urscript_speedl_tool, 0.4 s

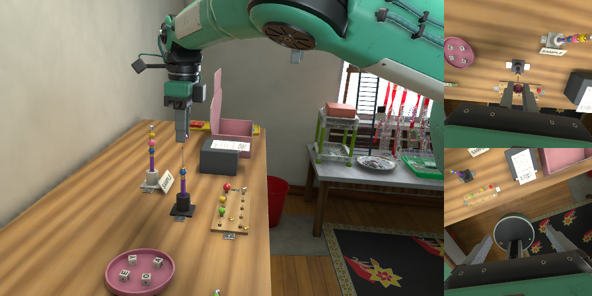R 191 62 891, 0 100 0, 28 0 96, 110. L -75 226 721, 0 100 1, 17 -1 98, 18. Base. Camera 414, 2 33 94, 100 -5 0

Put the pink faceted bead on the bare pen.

speedl(in_tool([0.000, 0.000, 0.000, 0.00, 0.00, 0.00]), a=5) # right
rq_move(0) # right
speedl(in_tool([0.001, -0.001, 0.022, 0.00, 0.00, 0.00]), a=5) # left
rq_move(228) # left
set_base([0.000, 0.000, 0.000])
